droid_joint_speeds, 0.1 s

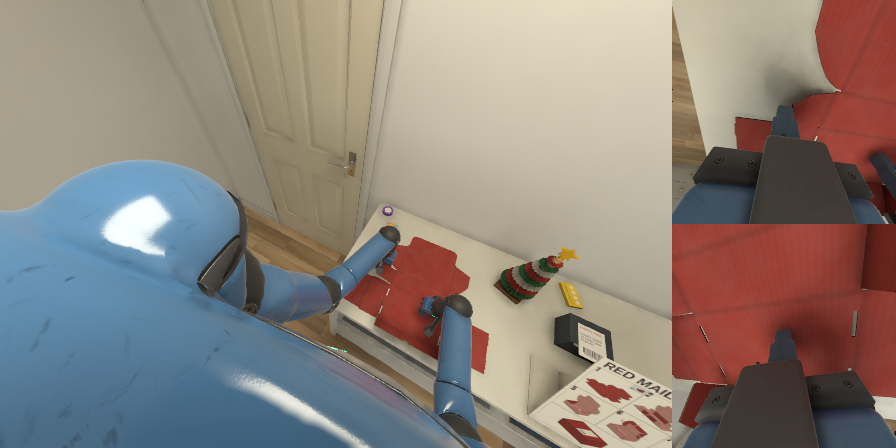R joints -13 7 76 12 -75 2, 484 -75 17, 11 22 -97, 16 -96 -21, 0. L joints -8 19 67 0 -86 16, 538 156 44, 0 1 -100, 14 -99 -1, 0. Torso joints 845. Base. Camera 84 46 912, 48 36 -80, 60 -80 0

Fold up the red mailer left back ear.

[0.00, 0.00, 0.00, 0.00, 0.00, 0.00, 1.00, -0.16, 0.05, 0.21, 0.00, -0.26, 0.16, 1.00, 0.000, 0.000, 0.000, 0.00]
